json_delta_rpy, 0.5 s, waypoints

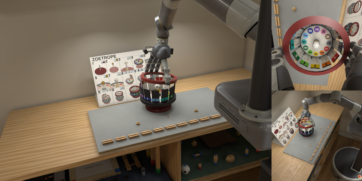R 654 231 946, -4 15 -99, 99 16 -2, 152, tips 0 -108 166, 30 102 170, 0 106 169, -30 103 170. Base. Camera -548 529 1414, 91 -13 -40, -17 -98 -7

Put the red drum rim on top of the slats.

{"arm": {"position": {"x": 1.1, "y": -5.2, "z": -1.3}, "rotation": {"roll": -0.1, "pitch": 0.0, "yaw": -0.1}, "thumb": {"thumb_x": 0.0, "thumb_y": 6.1, "thumb_z": 3.5}, "index": {"index_x": 0.0, "index_y": -3.0, "index_z": 2.0}, "middle": {"middle_x": 0.0, "middle_y": -6.1, "middle_z": 3.3}, "ring": {"ring_x": 0.0, "ring_y": -2.1, "ring_z": 1.1}}, "base": {"forward": 0.1, "left": 0.0, "turn_left": 0.0}}
